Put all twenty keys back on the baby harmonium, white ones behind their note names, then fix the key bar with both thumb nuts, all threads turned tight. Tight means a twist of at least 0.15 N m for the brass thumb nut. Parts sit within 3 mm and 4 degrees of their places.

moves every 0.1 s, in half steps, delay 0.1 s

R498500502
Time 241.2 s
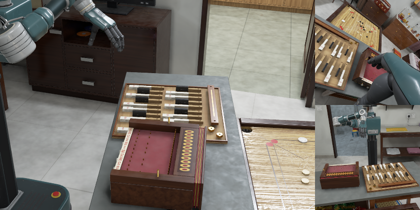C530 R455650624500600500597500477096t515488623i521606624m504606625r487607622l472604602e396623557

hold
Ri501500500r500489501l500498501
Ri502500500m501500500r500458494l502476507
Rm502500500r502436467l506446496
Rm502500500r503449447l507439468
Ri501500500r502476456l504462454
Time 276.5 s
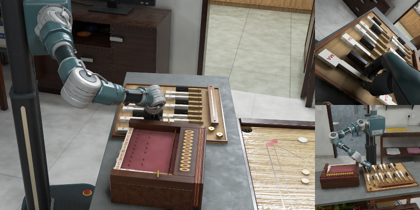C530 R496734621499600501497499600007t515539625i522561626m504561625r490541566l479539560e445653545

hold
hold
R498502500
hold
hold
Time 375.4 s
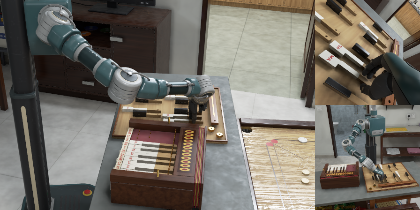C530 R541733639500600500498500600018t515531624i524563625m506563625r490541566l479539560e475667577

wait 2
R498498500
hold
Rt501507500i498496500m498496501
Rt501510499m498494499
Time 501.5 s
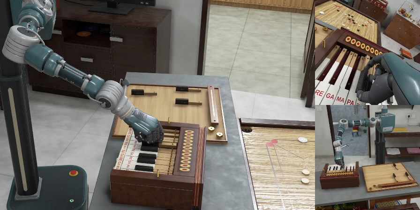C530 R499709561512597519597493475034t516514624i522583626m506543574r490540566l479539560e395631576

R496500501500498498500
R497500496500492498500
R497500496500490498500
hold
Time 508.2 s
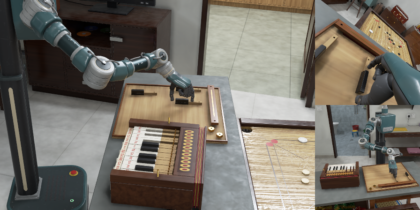C530 R532732681506600502599494489049t515503624i515591626m506543574r490540566l479539560e448676620

Rt502514500i506490500
hold
Ri505491500
R498498500i501492499
Rt499507500i500489499
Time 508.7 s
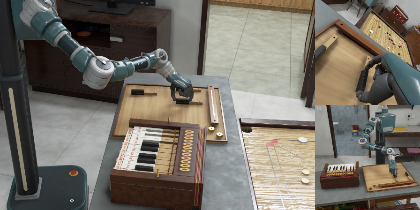C530 R532732681506600502599494489035t517513625i522583626m506543574r490540566l479539560e448676620

Rt500508500i500486499
Ri499486498
Ri499486498
hold
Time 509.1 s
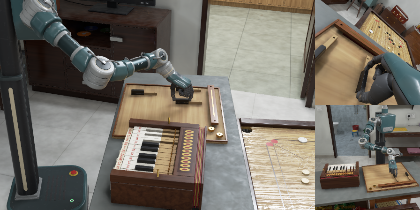C530 R532732681506600502599494489035t516511625i521579625m506543574r490540566l479539560e448676620

Ri499486498
hold
hold
R498490502
R498480502
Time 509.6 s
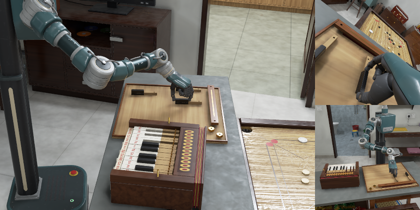C530 R532732681506600502599494489035t516511625i521578625m506543574r490540566l479539560e448675620

R498464502
R498458500
R498468500
hold
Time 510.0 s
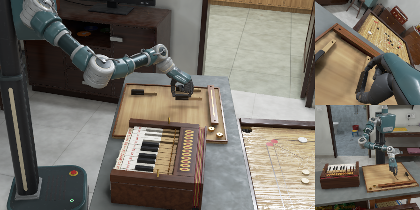C530 R532725681506600502599494489035t516510625i521578625m506543574r490540566l479539560e449673618

hold
hold
R498482502
R496464501e505480491
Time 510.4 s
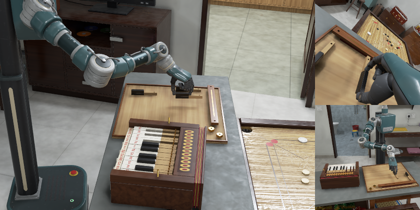C530 R532723681506600502599494489035t516510625i521578625m506543574r490540566l479539560e449673618

R493450483
R487450460
R481452436504502499500
R474456419506502501500
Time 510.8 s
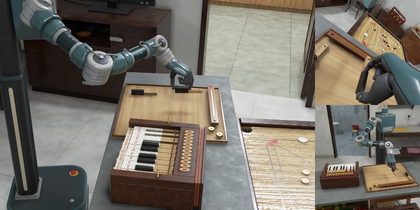C530 R529713673506600503599494488035t516510625i521578625m506543574r490540566l479539560e446667610

R470458408506502501500
R470460406504502499500
R470462406504504501500
R472460405504504501500e441452439
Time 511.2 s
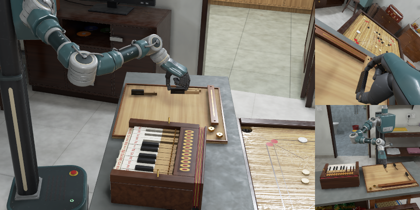C530 R524705652506600506599495486035t516510625i521578625m506543574r490540566l479539560e434660595

R472460405504502501500
R470462404504502499500
R469466402506502499500
R469472402506502501500
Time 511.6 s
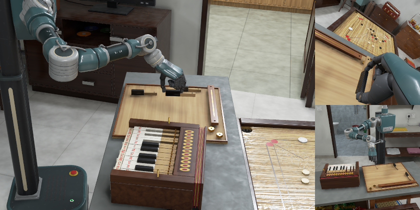C530 R518697632506599510599495484035t516510625i521578625m506543574r490540566l479539560e420649584

R469480400504502501500
R469486400504504501500
R469492398506504501500
R469496398506502499500
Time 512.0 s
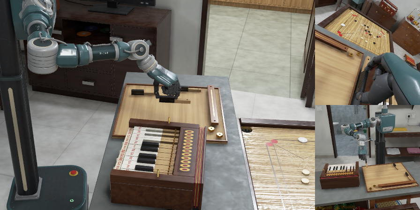C530 R512695610506599514598497482035t516510625i521578625m506543574r490540566l479539560e407640578

R469498398504502499500
R467498398504502499500
R467498400504504501500
R467500400506504501500
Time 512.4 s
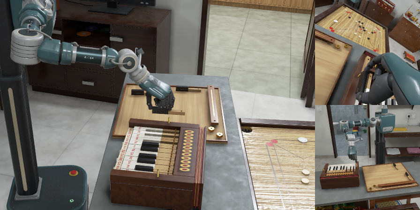C530 R506695587506598518598498480035t516510625i521578625m506543574r490540566l479539560e397632576

R470506406
R473512413504502499500
R480528441
R486540468
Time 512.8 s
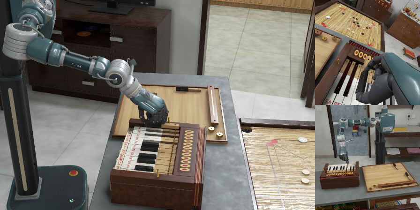C530 R501698569507598521598498478035t516510625i521578625m506543574r490540566l479539560e395629576

R492542489
R498532498
R498518502
hold
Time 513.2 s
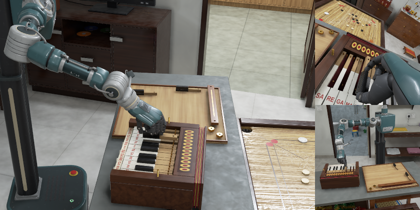C530 R500706567506598521598498478035t516510625i521578625m506543574r490540566l479539560e396631576

hold
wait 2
R499498504
R499498506
hold
